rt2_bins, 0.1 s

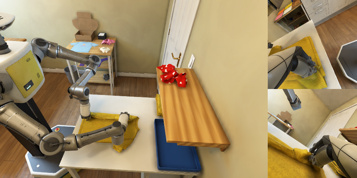R 713 -10 817, 12 63 -77, 13 75 64, 0, tips 19 50 131, 28 63 137, 6 58 135, -11 52 132. L 416 -15 810, -10 33 -94, -25 90 35, 0, tips 18 -46 134, 26 -56 136, 5 -55 135, -11 -52 132. Base. Camera 783 -682 1697, -1 76 -65, 100 5 4

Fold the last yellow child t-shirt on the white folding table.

0 128 129 128 128 128 128 255 128 128 128 128 128 128 128 128 128 128 128 128 128 128 128 128 128 128 255 128 128 128 128 128 128 128 128 128 128 128 128 128 128 128
